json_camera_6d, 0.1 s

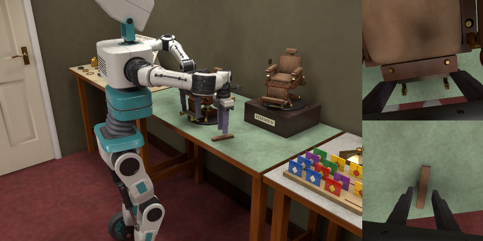R 198 42 1641, 3 92 40, 33 37 -87, 40. L 54 -44 1836, 9 90 43, 59 30 -75, 111. Base. Camera 753, -4 -92 -40
{"right": {"position": [0.198, 0.042, 1.641], "rotation": [0.943, -0.160, 0.291, 0.330, 0.368, -0.869], "gripper": 0.040}, "left": {"position": [0.054, -0.044, 1.836], "rotation": [0.803, -0.319, 0.503, 0.589, 0.298, -0.751], "gripper": 0.111}, "base": [0.000, 0.000, 0.000]}

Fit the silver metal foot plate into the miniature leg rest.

{"right": {"position": [0.198, 0.047, 1.643], "rotation": [0.943, -0.160, 0.291, 0.330, 0.368, -0.869], "gripper": 0.040}, "left": {"position": [0.053, -0.044, 1.836], "rotation": [0.803, -0.319, 0.503, 0.589, 0.301, -0.750], "gripper": 0.101}, "base": [0.000, 0.000, 0.000]}
